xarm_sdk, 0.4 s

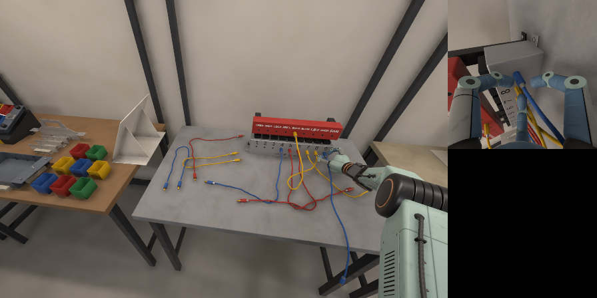R 802 -195 920, 88 26 -39, -47 48 -74, 30, tips 0 -23 133, 20 11 132, -20 11 133. Base. Camera 53 222 1565, 75 11 -66, 14 -99 0
arm.set_servo_cartesian([801.6, -195.1, 919.8, -117.9, 33.0, -89.9])
arm.set_gripper_position(181)
arm.move_thumb(0.0, -23.3, 133.0)
arm.move_index(20.0, 11.4, 132.3)
arm.move_middle(-20.1, 11.1, 132.5)
base.move(0.0, 0.0, 0.0)

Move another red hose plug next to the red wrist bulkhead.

arm.set_servo_cartesian([797.9, -194.8, 919.6, -118.0, 33.0, -89.9])
arm.move_thumb(0.0, -22.6, 132.4)
arm.move_index(20.4, 11.8, 132.6)
arm.move_middle(-20.2, 11.8, 132.4)
base.move(0.2, 0.0, 0.0)
